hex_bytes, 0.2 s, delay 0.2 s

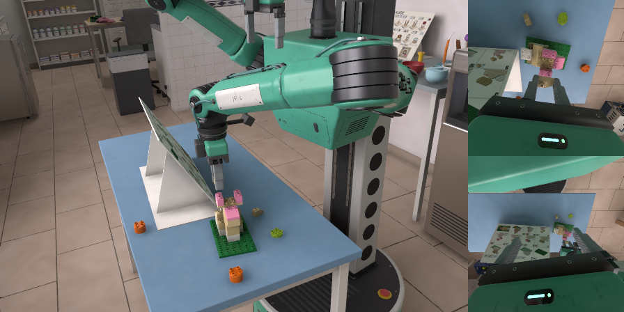R 68 177 1055, 0 100 0, 55 0 -83, 110. L -70 472 851, 1 100 0, 22 0 -98, 31. Base. Camera 645, -3 43 90, 100 6 0

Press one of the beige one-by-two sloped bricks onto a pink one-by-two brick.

8008008008008008000008197F087180180381DFFE800800800
